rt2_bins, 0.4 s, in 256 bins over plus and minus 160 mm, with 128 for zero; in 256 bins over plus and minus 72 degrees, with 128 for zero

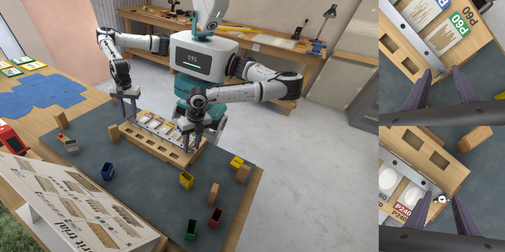R 434 -178 924, -1 0 -100, 48 -88 0, 44. L 437 195 923, 0 -1 -100, -86 52 -1, 44. Base. Camera 923 427 1512, -67 -35 -65, -52 85 8

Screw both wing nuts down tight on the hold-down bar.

0 128 128 128 128 127 212 167 128 128 128 128 128 211 167 128 128 128
